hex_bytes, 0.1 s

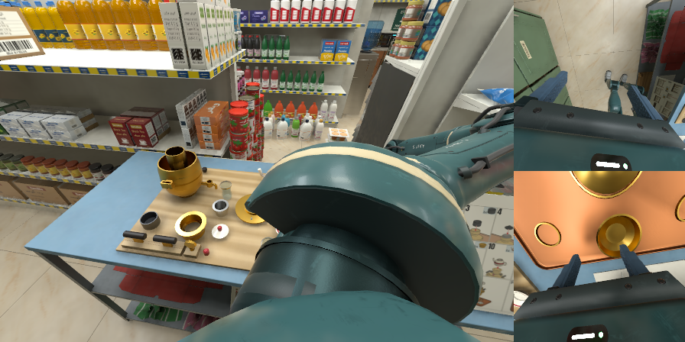R 421 511 487, 0 100 0, 99 0 -12, 72. L -545 256 -223, 0 100 0, 45 0 89, 110. Base. Head -63 38. Camera 1389, 0 62 79, 100 0 0

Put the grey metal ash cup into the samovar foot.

7A56AA7EF7FC8127AD593800800800800800800000800800800800800
